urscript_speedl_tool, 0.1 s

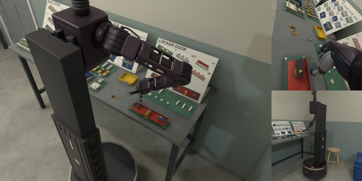R 22 942 946, 0 100 0, -20 0 98, 22, tips 14 15 91, 14 64 91, 5 36 63, -8 34 55, -18 33 50. Base. Camera 1803, 0 68 73, 100 0 0

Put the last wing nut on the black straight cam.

speedl(in_tool([0.105, 0.241, 0.002, 0.00, 0.01, 0.16]), a=5)
rq_move(185)
set_thumb([0.000, 0.000, 0.000])
set_index([0.000, 0.000, 0.000])
set_middle([0.000, 0.000, 0.000])
set_ring([0.000, 0.000, 0.000])
set_little([0.000, 0.000, 0.000])
set_base([0.000, 0.000, 0.00])
